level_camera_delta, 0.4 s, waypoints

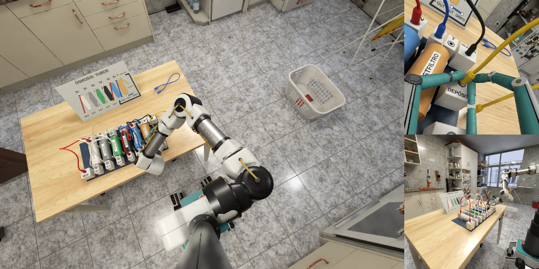R -282 1036 438, -17 44 88, 96 -13 25, 8, tips 0 -18 199, 6 4 197, -5 3 197. Base. Camera 1123, 0 93 36, 100 0 0

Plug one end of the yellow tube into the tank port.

R502500499499500499492t500505498i499497499m501498499 B500500500
